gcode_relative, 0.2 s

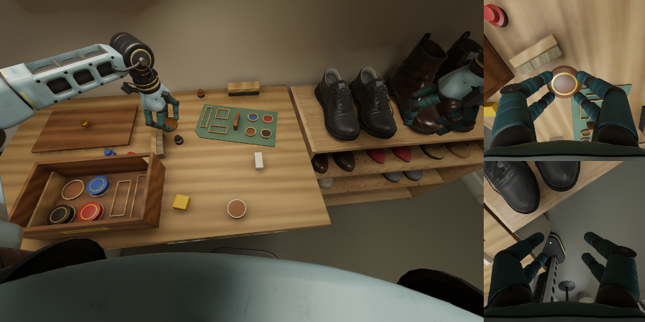R 474 -419 996, 0 0 -100, -33 -95 0, 57, tips 19 -37 130, 19 36 131, -19 36 131, -19 -36 131. L 514 276 886, 1 0 -100, 98 -18 1, 32, tips 19 24 130, 19 -24 130, -19 -23 130, -19 23 130. Base. Camera 120 5 1348, 50 4 -87, 8 -100 0

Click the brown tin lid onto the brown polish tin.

T2 G91 G1 X-34.5 Y-35.8 Z1.7 A0.2 B-0.1 C-0.9 S16.7
